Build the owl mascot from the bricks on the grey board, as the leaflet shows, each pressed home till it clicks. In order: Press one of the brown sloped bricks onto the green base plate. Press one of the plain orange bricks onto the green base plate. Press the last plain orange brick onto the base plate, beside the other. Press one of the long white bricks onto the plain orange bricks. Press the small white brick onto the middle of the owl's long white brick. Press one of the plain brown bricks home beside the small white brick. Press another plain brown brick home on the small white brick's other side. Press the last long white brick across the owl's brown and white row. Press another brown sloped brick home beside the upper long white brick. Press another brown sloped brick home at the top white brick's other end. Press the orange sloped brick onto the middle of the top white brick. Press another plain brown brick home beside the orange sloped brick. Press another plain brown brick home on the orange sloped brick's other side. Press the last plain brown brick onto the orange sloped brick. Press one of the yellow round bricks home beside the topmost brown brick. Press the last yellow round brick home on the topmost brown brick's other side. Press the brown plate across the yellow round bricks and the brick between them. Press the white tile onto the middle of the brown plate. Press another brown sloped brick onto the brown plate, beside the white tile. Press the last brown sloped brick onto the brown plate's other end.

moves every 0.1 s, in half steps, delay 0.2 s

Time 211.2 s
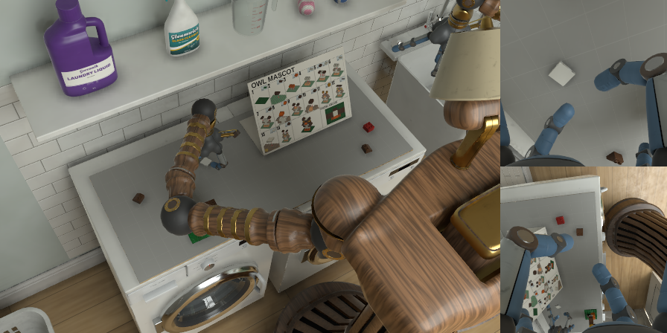C556 R663808566500600500462500407044t500468679i643500660m500532679r355500658e752757515 L473903532501600498583498444044t500532663i644500659m500468662r354500657e462819430

L495512516503500501500
hold
hold
hold
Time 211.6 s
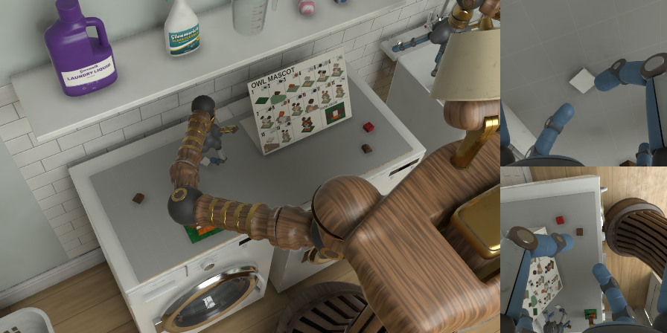C556 R663807566500600500462500407044t500468679i643500660m500532679r355500658e752756515 L472906537500600499583499444044t500532663i644500659m500468662r354500657e465820434

hold
L499524496
L501544496
L501542497
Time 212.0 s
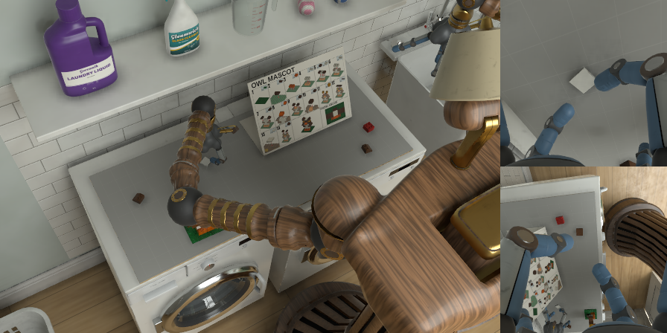C556 R663807565500600500462500407044t500468679i643500660m500532679r355500658e752756515 L472908537500600500583500444044t500532663i644500659m500468662r354500657e465821434

L499526498
L499516498
L501510496i502500498m500502500
Lt500497500m500504500
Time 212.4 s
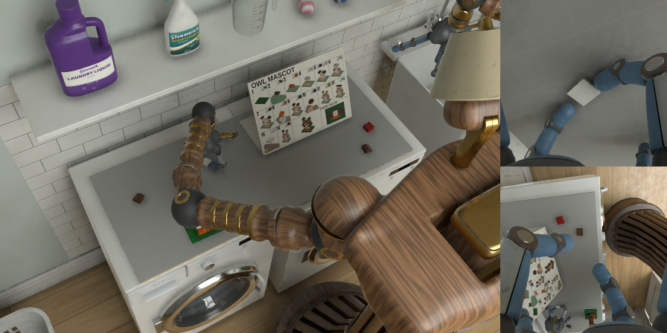C556 R663808566500600500462500407044t500468679i643500660m500532679r355500658e752756515 L472914537500600499583499444044t500532663i644500659m500468662r354500657e467824435

hold
L499502498t500495500m500504500
Lt500495500m500504500
Lt500495500m500504500
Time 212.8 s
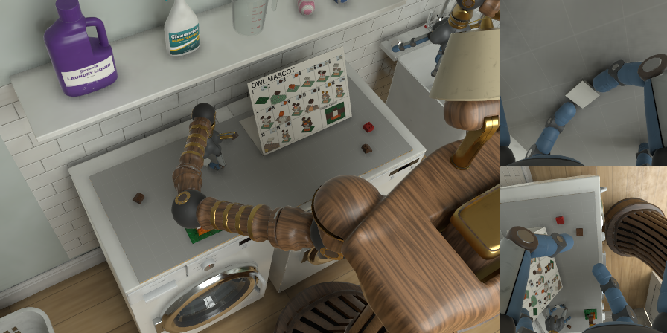C556 R663808566500600500462500407044t500468679i643500660m500532679r355500658e752756515 L472915536500600500583500444037t500528663i643500660m500472662r354500657e467824434

Lt500495500m500504500
Lt500496500m500505500
Lt500496500
Lt500500499m500501499
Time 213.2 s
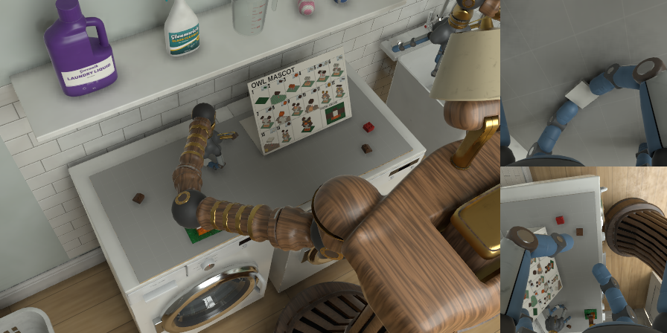C556 R663808566500600500462500407044t500468679i643500660m500532679r355500658e752757515 L472915536500600500583500444027t500523663i643500660m500476663r354500657e467824434

Lt500498498i500499500m500504497r505500504
Li495500504r507500506
Lt500497498i493500506m500505497r508500506
L501496497i493500505r508500506
L499490498i495500504r508500506e494488502
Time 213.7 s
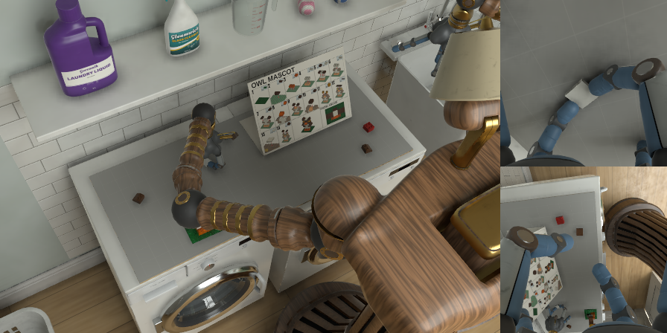C556 R663808566500600500462500407044t500468679i643500660m500532679r355500658e752757515 L472915536500600500583500444026t500522662i639500664m500477662r360500662e467824434

L499480498i496500503r508500505
L499472498i495500504r508500505
L499468498i498500502r508500505
L499468490r507500504
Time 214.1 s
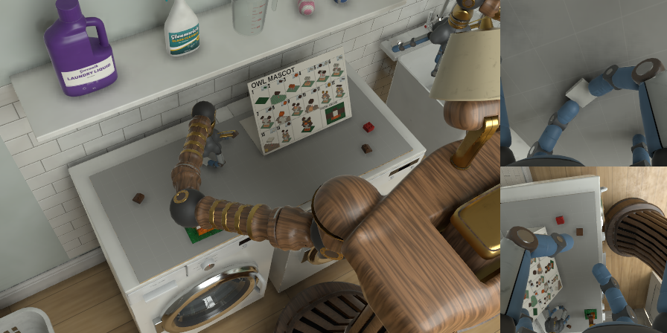C556 R663808566500600500462500407044t500468679i643500660m500532679r355500658e752757515 L472911537500600500583500444025t500522662i634500668m500477662r370500669e466822434

L499456458500508500500r507500504
L500442424500516500500i499500500e461478427
L500438401500520500500i498500501e457474409
L502440392499522498500i496500502e463476403
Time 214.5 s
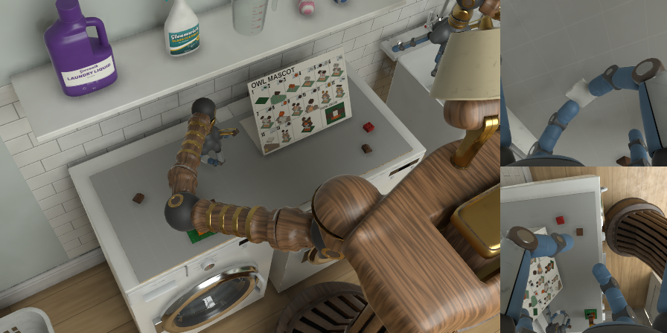C556 R663808566500600500462500407044t500468679i643500660m500532679r355500658e752757515 L472901528499600500579501439025t500522662i632500669m500477662r378500674e460819425

L504440391499522496500i495500503e469476403
L504438393497522497500e473472406
L507438394497520499500i495500503e478470410
L509438394497518499500e484470408
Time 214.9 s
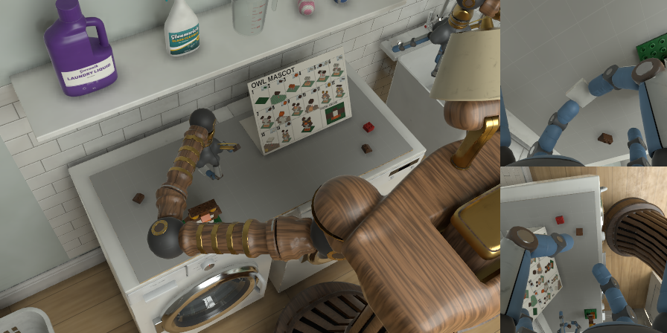C556 R663808565500600500462500407044t500468679i643500660m500532679r355500658e752757515 L472887506500600501568501427025t500522662i627500672m500477662r378500674e453814402

L505452389496520499500e490470406
L499470384496524499500e497474398
L496490394497524497500e505480401
L494504411497522497500
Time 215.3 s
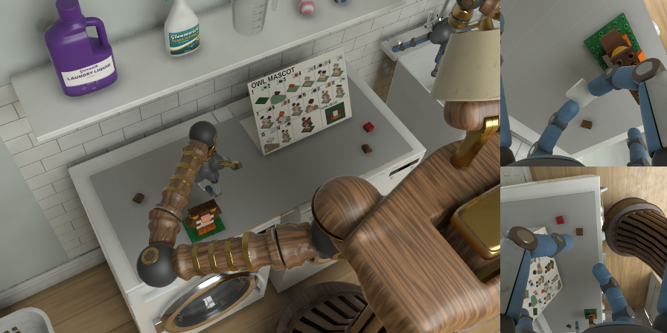C556 R663807565500600500462500407044t500468679i643500660m500532679r355500658e752756515 L473876482499600501556501417025t500522662i624500674m500477662r378500674e451808380

L495518447497516499500
L499526477
L500518494
hold
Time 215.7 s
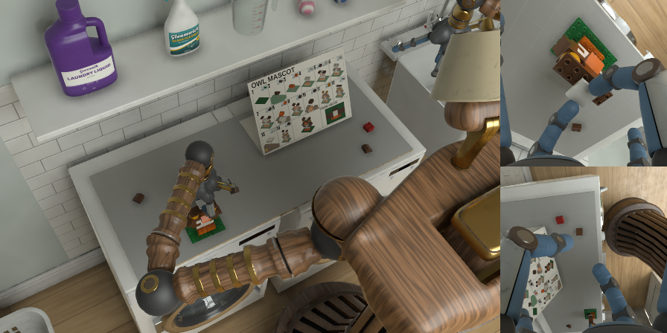C556 R663807565500600500462500407044t500468679i643500660m500532679r355500658e752756515 L472879470500600500546500411025t500522662i623500674m500477662r378500674e453807367

hold
hold
L501502497
hold
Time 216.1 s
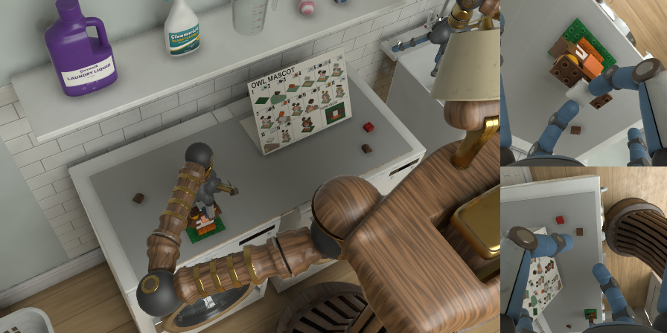C556 R663807565500600500462500407044t500468679i643500660m500532679r355500658e752756515 L472879469500600500546500411025t500522662i623500674m500477662r378500674e453808367

L503504497
L503508495501502497500
L503508495
L501506497
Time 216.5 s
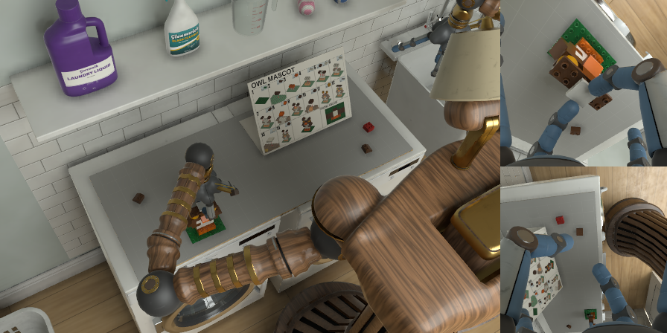C556 R663808566500600500462500407044t500468679i643500660m500532679r355500658e752756515 L472880469501600500545499411025t500522662i623500674m500477662r378500674e453808367

L501506497
L499506498
L499506498
L500508500
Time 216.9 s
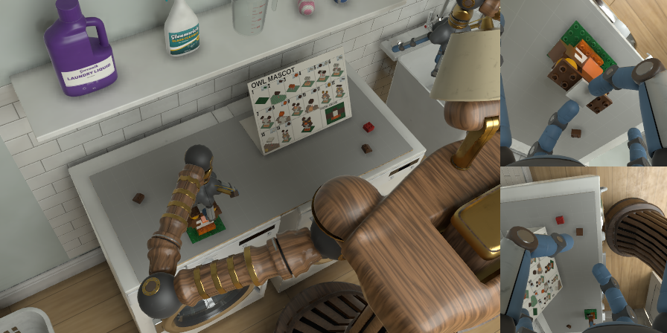C556 R663807565500600500462500407044t500468679i643500660m500532679r355500658e752756515 L472881469501600500545499411025t500522662i623500674m500477662r378500674e453809366

L501510497
L501510497
hold
hold
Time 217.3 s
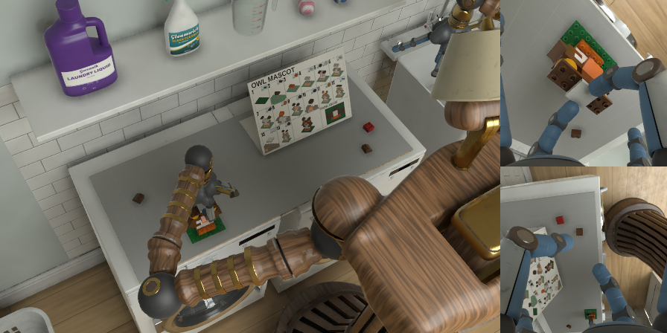C556 R663808565500600500462500407044t500468679i643500660m500532679r355500658e752756515 L472882469501600500545500411026t500522661i623500674m500477661r378500674e454809366

L499500498
L501492497
L501492497
hold
hold
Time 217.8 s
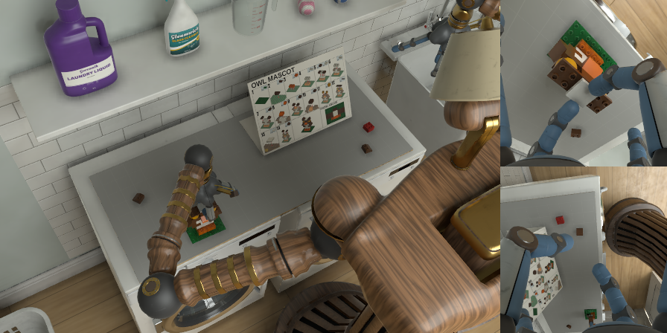C556 R663808566500600500462500407044t500468679i643500660m500532679r355500658e752756515 L472880469501600500545500411025t500522662i623500674m500477662r378500674e453809366

hold
L500504500
L498506501499500498500
L500508500
L500508500t500497499i499500500m501503499
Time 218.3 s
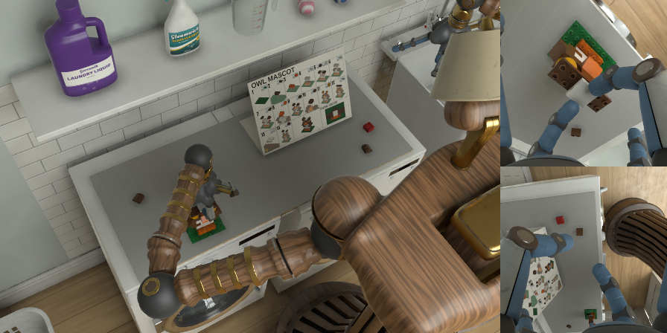C556 R663807565500600500462500407044t500468679i643500660m500532679r355500658e752756515 L472881469501600500545499411025t500522662i623500674m500477662r378500674e453809367

L499506498
L501506497
L501508497i499500501
L499510498
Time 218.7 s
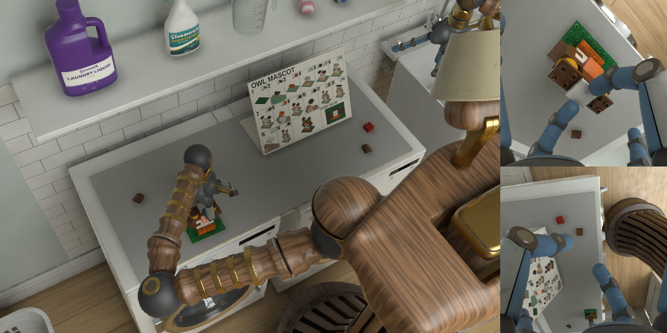C556 R663807565500600500462500407044t500468679i643500660m500532679r355500658e752756515 L472882469502600500545499411025t500522662i622500674m500477662r378500674e454809367

hold
hold
hold
L501504497t500499499m500502499
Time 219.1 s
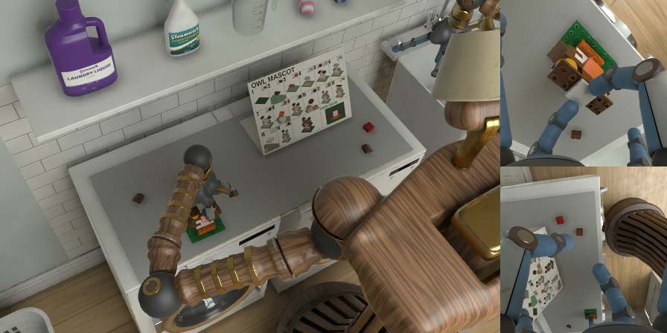C556 R663808565500600500462500407044t500468679i643500660m500532679r355500658e752756515 L472882469502600500545499411025t500522662i621500675m500477662r378500674e454809367

L501502497t500500501m500501500
Lt500501500m500499500
L501500497t500502500m500498500
L501498497t500503500m500497500
L499494498t500504500m500496500
L499490498t500508500i512500493m500493500r488500493
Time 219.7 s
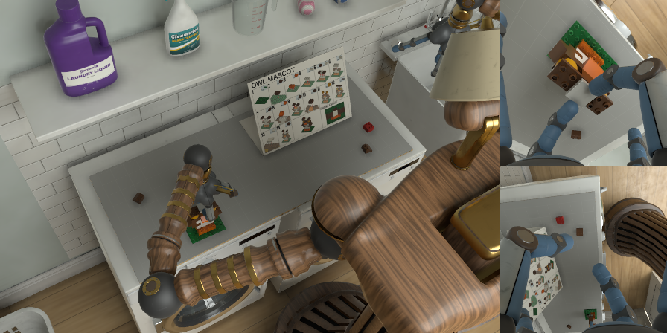C556 R663807565500600500462500407044t500468679i643500660m500532679r355500658e752756515 L472882469502600500545499411029t500524662i621500675m500475662r378500674e454809367

L499490503i516500490m500494501r484500490
L487492525i519500487r484500489e487484530
L475496546t500502501i514500489r487500490e485486549
L480504536r490500493
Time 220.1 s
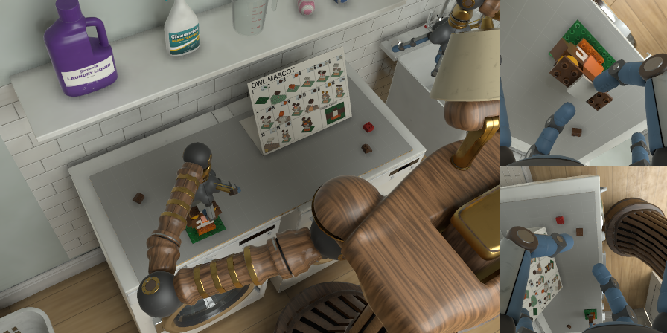C556 R663807565500600500462500407044t500468679i643500660m500532679r355500658e752756515 L471879472502600500545499411043t500531662i636500666m500469662r365500666e452807369

L494512513i505500496
L501514497i505500496r496500497
L503514495
L501520497i502500498
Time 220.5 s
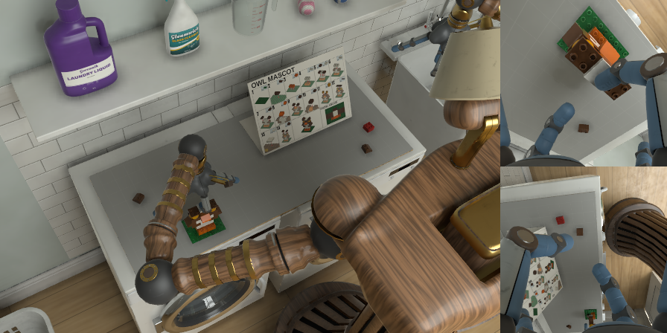C556 R663808566500600500462500407044t500468679i643500660m500532679r355500658e752756515 L468881477502600499545498411044t500532663i644500659m500469663r355500658e452808374

L499528498
L500524500i502500498
L498520501t500503505
Lt500504507
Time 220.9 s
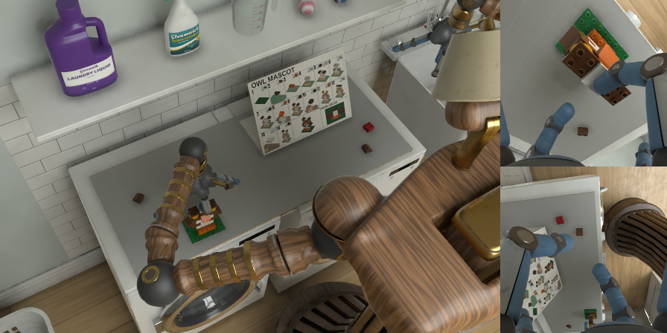C556 R663807565500600500462500407044t500468679i643500660m500532679r355500658e752756515 L469883476502600499545498411041t500529658i644500660m500469663r354500658e452809374

Lt500505508
Lt500506508
Lt500507509
L500516500t500507510
L500502500t500508510
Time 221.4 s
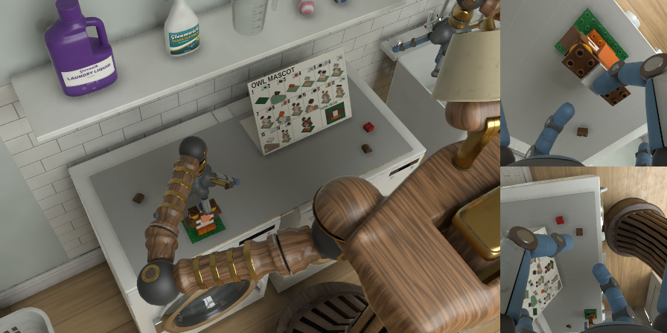C556 R663808565500600500462500407044t500468679i643500660m500532679r355500658e752756515 L469883476503600498545497411041t500529658i644500659m500469663r354500658e452809375

L500488500t500508510
L499482498t500508508
L501480496
L503486495t500500499
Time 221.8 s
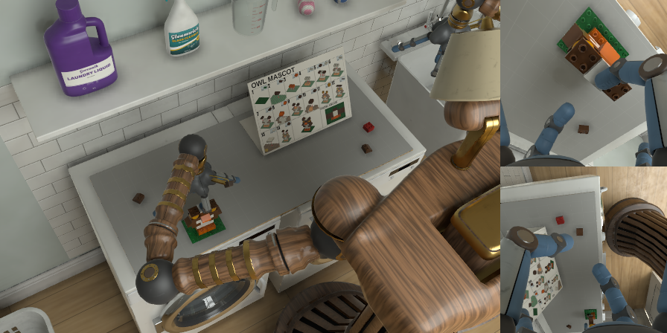C556 R663808566500600500462500407044t500468679i643500660m500532679r355500658e752756515 L468880477502600499545498411048t500536668i644500659m500469663r354500658e451808374

Lt500495494
hold
hold
Lt500502502m500496503
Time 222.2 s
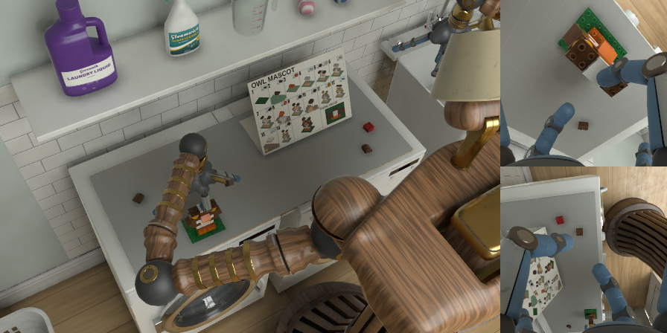C556 R663807565500600500462500407044t500468679i643500660m500532679r355500658e752756515 L469878476502600500545499411045t500533665i644500659m500469663r354500658e451807374

Lt500517511m500480513
Lt500546518m500452519
Lt500560514m500436514
Lt500556504m500442504
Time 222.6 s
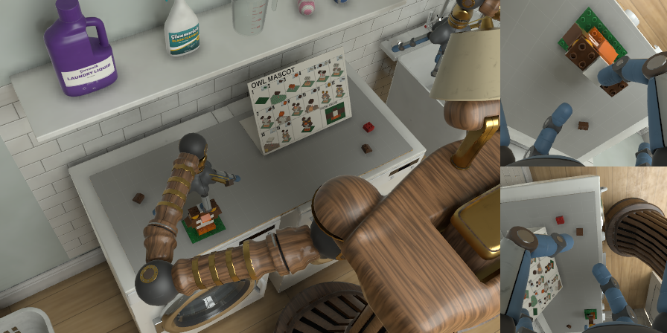C556 R663807565500600500462500407044t500468679i643500660m500532679r355500658e752756515 L469878476502600500545499411082t500551676i644500659m500449676r354500658e451807374

Lt500535497m500464497
hold
Lt500506498
Lm500498499
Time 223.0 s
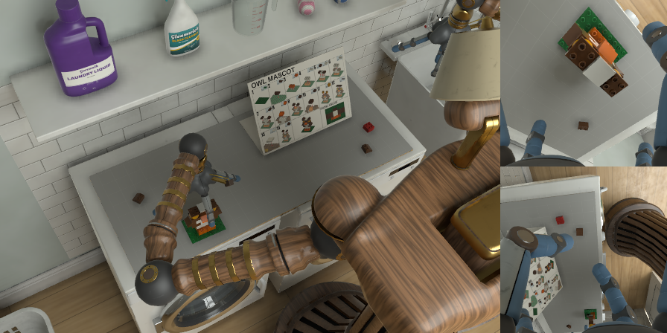C556 R663807565500600500462500407044t500468679i643500660m500532679r355500658e752756515 L469878476502600500545499411195t500608680i644500659m500392680r354500658e451807374

hold
L512494504t500488500i502500498m500504500
L535482516t500486500m500510500e492490528
L563478532t500488500m500511500e489492550
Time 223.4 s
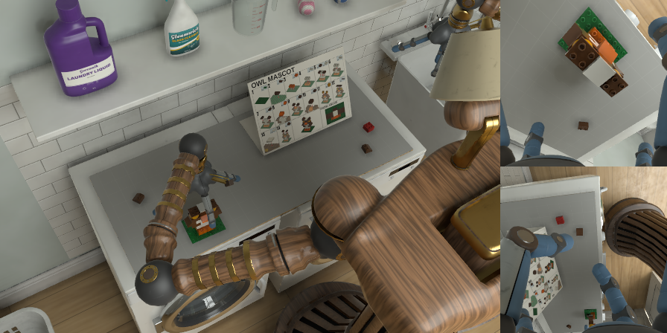C556 R663807565500600500462500407044t500468679i643500660m500532679r355500658e752756515 L469877477502600500545499411195t500607679i644500660m500391679r354500658e451807374

L591482545t500493499m500510499
L608486552t500495500m500510500
L613490555500502500500t500496500m500511500e503512602
L613494555t500495500m500512500e508510607
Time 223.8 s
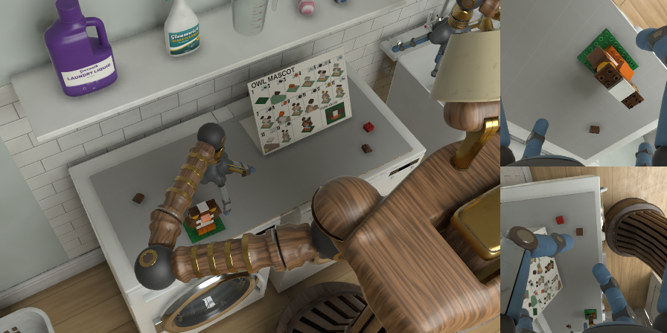C556 R663807565500600500462500407044t500468679i643500660m500532679r355500658e752757515 L487873486502600500545499411168t500593679i643500660m500405679r354500658e450808389

L613496555500502500500t500494500m500511500e516514611
L613498555t500493500m500511500e523516613
L613500555502502499500t500493500m500512500e529514613
L611498555t500493500m500512500e536512613
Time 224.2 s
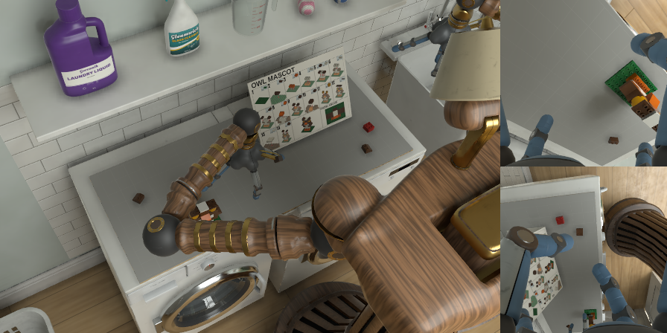C556 R663808566500600500462500407044t500468679i643500660m500532679r355500658e752756515 L512871498501600499545499411148t500586679i643500660m500419679r354500658e454811413

L611498554502504499500t500492500m500512500e544510614
L613500553t500492500m500512500e552510611
L613502553t500492500m500512500e560508609
L613502553502502499500t500492500m500512500e565506605
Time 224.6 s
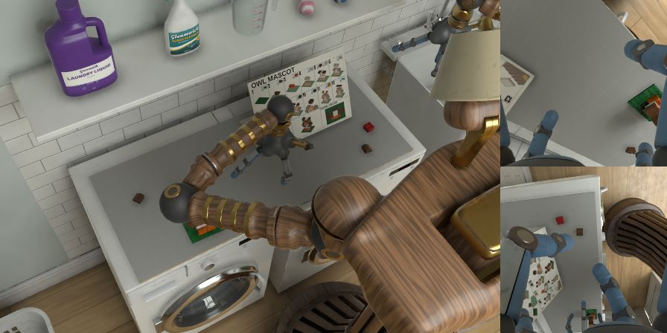C556 R663807566500600500462500407044t500468679i643500660m500532679r355500658e752756515 L537871511500600499543499410124t500577679i643500660m500433679r354500658e463813438

L611502555t500490500m500512500e572504600
L611504555502502499500t500488500m500512500e577500597
L611506554t500488500m500513500e580498589
L611508554t500488500m500513500e585498583
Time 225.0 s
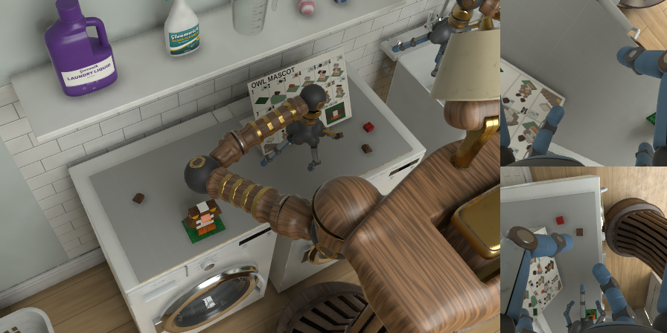C556 R663808566500600500462500407044t500468679i643500660m500532679r355500658e752756515 L562871523500600499542499409098t500565679i643500660m500447679r354500658e480813461

L610510556504502499500t500488500m500513500e589496578
L610514556504504499500t500487500m500513500e593496570
L609518554t500487500m500506500e598494564
L609524554t500487500m500506500e601496557
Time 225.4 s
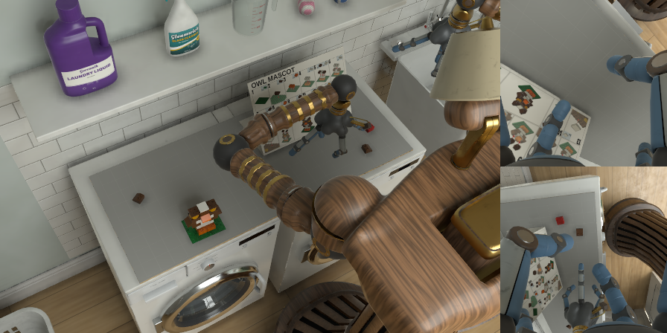C556 R663808566500600500462500407044t500468679i643500660m500532679r355500658e752756515 L587874535500600498541499409068t500549679i643500660m500462679r354500658e500812479

L607530555504502499500t500487500e606498551
L602540552t500498499m500507498e605500543
L597552550t500492496i499500500m500515494r504500503e606504534
L584564544t500499500i503500497m500501500r500500499e598510522
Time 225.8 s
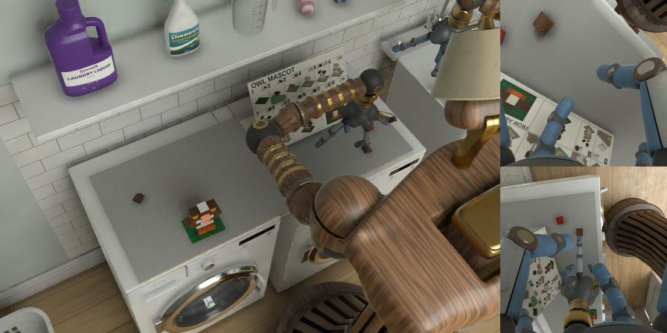C556 R663808566500600500462500407044t500468679i643500660m500532679r355500658e752756515 L611880547500600498540498408047t500535679i643500660m500468679r354500658e524812491

L564574533504502499500t500493499i502500498m500505498r502500502
L542574524t500491497i500500499m500508496r506500505
L521564512t500500501i503500497m500494502r498500499
L506544504t500503502i503500497
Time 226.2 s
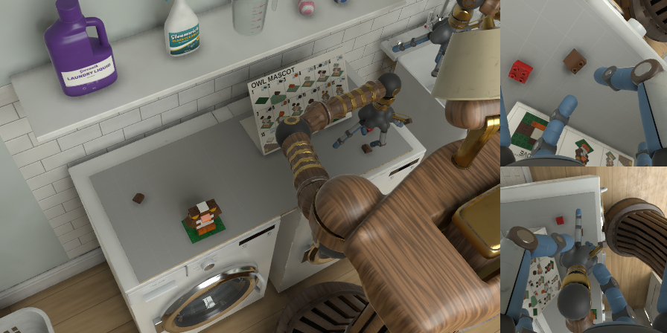C556 R663808566500600500462500407044t500468679i643500660m500532679r355500658e752756515 L626895555499600498539498408033t500529677i640500663m500477676r357500660e544815493

L496520501i508500493
Li508500493
Lm500499500
Li505500496
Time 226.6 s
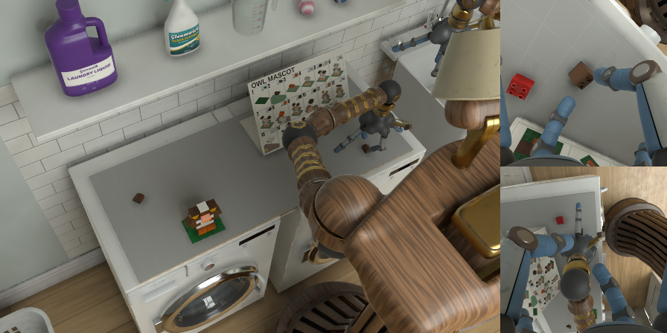C556 R663808566500600500462500407044t500468679i643500660m500532679r355500658e752756515 L627901555500600499539499408043t500532679i641500662m500469679r355500658e545818492

Li505500496
hold
hold
hold
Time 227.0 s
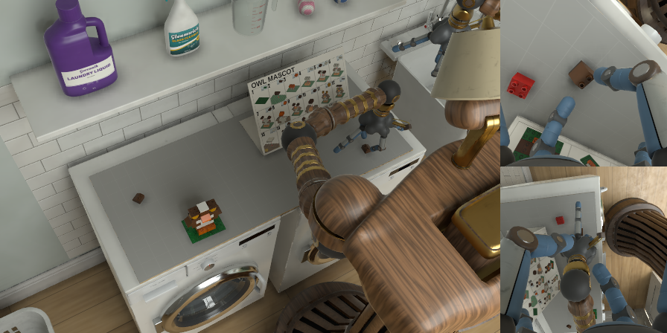C556 R663808566500600500462500407044t500468679i643500660m500532679r355500658e752756515 L627901556500600500539500408044t500532679i645500659m500469679r355500658e545818492

L499520496500498500500
L499538496t500497500m500503500e509510497
L499538496502498499500t500495500m500505500e510510499
L497524499t500495500
L499514496t500495500m500505500
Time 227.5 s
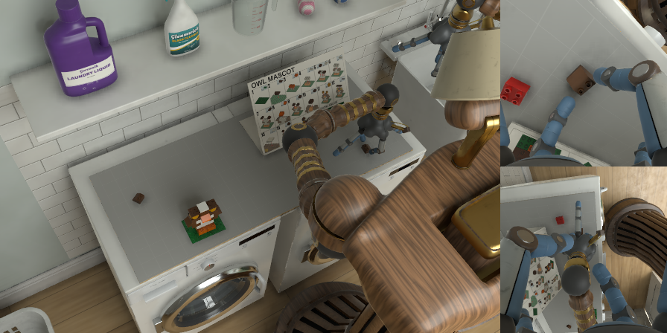C556 R663808566500600500462500407044t500468679i643500660m500532679r355500658e752756515 L627907555500600500540500409039t500529679i645500659m500471679r355500658e546820492

L499506496500500500500t500495500m500505500
Lt500495500m500505500
Lt500495500m500505500
Lt500495497i501500499m500508496
